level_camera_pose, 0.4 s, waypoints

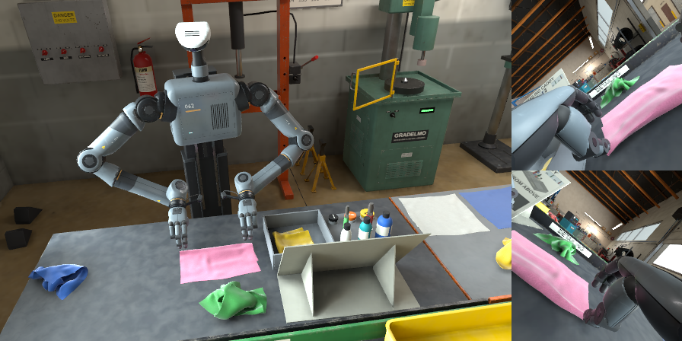R -301 910 1055, 6 86 -51, 11 -51 -85, 41, tips 17 18 123, 26 76 124, 6 76 124, -13 41 66. L -66 907 1088, 7 86 -51, -11 51 85, 41, tips 17 -18 123, 26 -75 125, 6 -75 124, -13 -40 67. Base. Camera 1782, -2 50 87, 100 4 0
R425727514506586449511449415041t500500500i500500500m500500500r500500500 L483727522507586449489551585041t500500500i500500500m500500500r500500500 B500500500

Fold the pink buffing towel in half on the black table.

R425715513505598483533482407041m500501501r500501500 L483714522499598482508518598040r500499500
